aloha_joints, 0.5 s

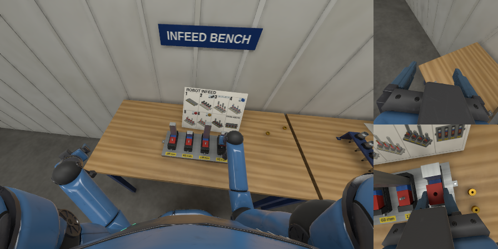R joints 2 0 111 -3 -86 6, 522 -244 111, 42 -7 -90, -15 -99 0, 38. L joints 43 -10 138 0 -75 4, 393 507 265, 58 55 -60, 71 -70 5, 94. Torso joints 783. Base. Camera 105 -2 851, 61 -2 -80, -3 -100 0
[0.750, -0.170, 2.401, -0.002, -1.302, 0.066, 1.00, 0.038, 0.003, 1.933, -0.051, -1.497, 0.106, 0.40, 0.783, 0.000, 0.000, 0.000]

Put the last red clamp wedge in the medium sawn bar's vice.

[0.751, -0.170, 2.401, -0.001, -1.301, 0.066, 1.00, 0.038, -0.012, 1.908, -0.051, -1.448, 0.109, 0.00, 0.783, 0.000, 0.000, 0.000]
